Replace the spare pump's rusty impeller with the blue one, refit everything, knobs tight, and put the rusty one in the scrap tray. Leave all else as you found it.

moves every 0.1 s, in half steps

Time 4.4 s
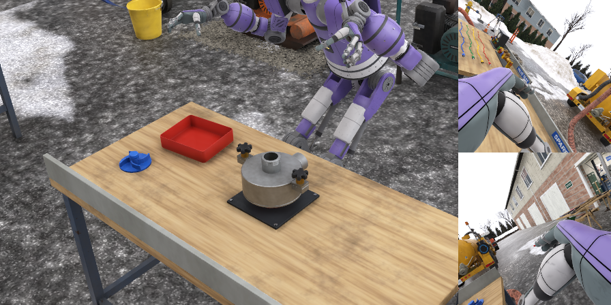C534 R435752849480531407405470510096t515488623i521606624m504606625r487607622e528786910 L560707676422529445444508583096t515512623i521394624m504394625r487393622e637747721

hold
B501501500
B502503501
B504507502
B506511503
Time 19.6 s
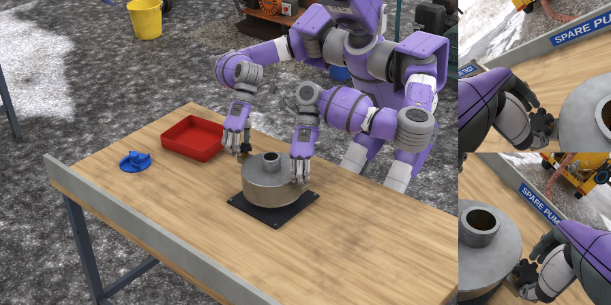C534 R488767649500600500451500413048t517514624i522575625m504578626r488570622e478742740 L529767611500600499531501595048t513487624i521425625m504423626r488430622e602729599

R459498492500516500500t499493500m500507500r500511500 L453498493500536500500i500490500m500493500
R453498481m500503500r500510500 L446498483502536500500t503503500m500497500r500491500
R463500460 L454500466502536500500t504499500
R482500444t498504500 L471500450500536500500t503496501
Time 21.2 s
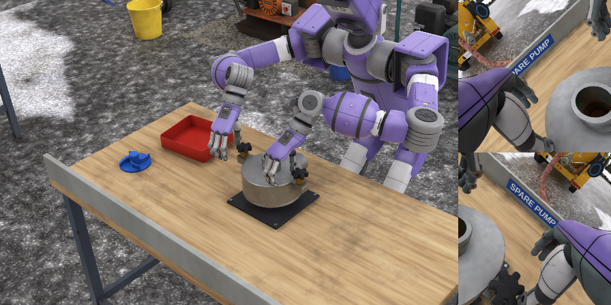C534 R480766644501600500446500416064t512504624i522582625m504583625r488583622e478741736 L516766609500600500584500555062t520495624i521417626m504417626r488417622e608729598

R518500440t498508500 L518502438t499491500
R546498454t502509500 L546500452t495492500
R562498484t507507501 L562500486t493496500
R566500515t509502501 L564502517t493501500e554494496
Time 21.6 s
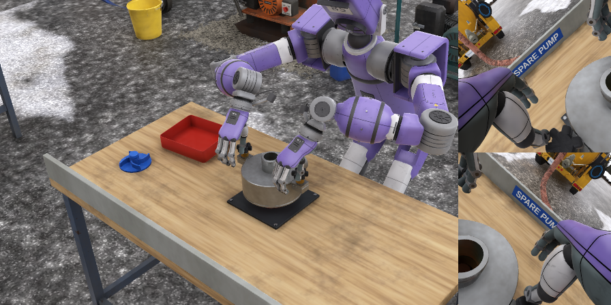C534 R488766637500600500447500416049t511518624i522582625m504583625r488583622e480741727 L524766602500600500583500555048t516480624i521417626m504417626r488417622e616729596

R546502546t508497501 L544502545t495505500
R518502563t506493501 L516502564t499509500
R480502561t501491500 L480502563t502509500
R452502546t497491500 L452500548t505506501
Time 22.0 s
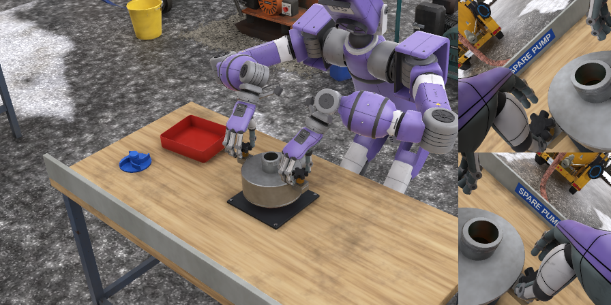C534 R490766647500600500446500416055t522512624i522582625m504583625r488583622e479742735 L526766612500600500584500555059t509491624i521417626m504417626r488417622e617729596

R438502514t494494500 L438500514t507502501
R438502482t493498500 L440500484t508498501
R458500453t492502500 L460500454t506494500
R486500438t494506500 L488500437t501492500e506494499
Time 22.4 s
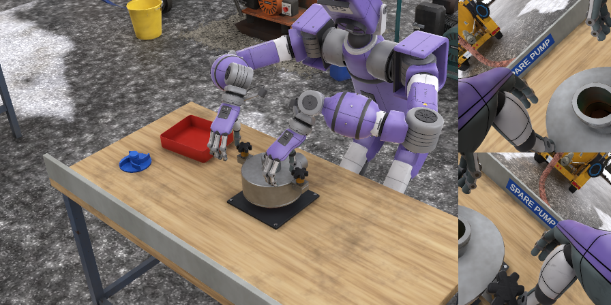C534 R480766644501600500446500416064t511504624i522582625m504583625r488583622e478741736 L516766609501600500584500555062t521494624i521417626m504417626r488417622e608729598

R524500441t498508500 L522500439t498491500
R551500459t503508500 L549500457t495493500
R565500490t506507500 L563502490t493497500
R563500520t509501501 L563502522t492502500
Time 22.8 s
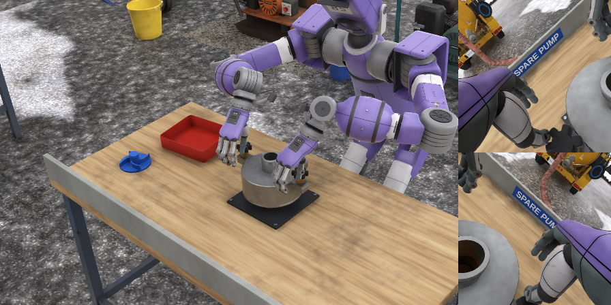C534 R489766637500600500447500415048t511519623i522582625m504583625r488583622e480741727 L525766602500600500583500555047t516480624i521417626m504417626r488417622e616729596

R541500549t508496501 L541502551t494506500
R512502565t505491501 L512502565t499509500
R476502562t501490501 L476502562t503509500e459496502
R448504545502506500500t496490500 L450502545t506506501e440492505
